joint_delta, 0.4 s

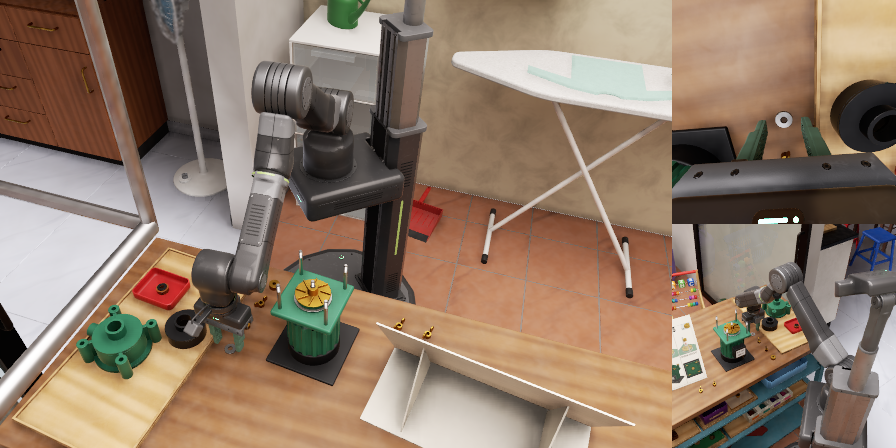R joints -53 62 65 0 53 9, 478 455 31, 0 0 -100, 70 -71 0, 44. Torso joints 483. Base. Camera 552 1203 1037, -29 -68 -67, -92 38 2

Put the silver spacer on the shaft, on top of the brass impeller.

R499511501500488501500
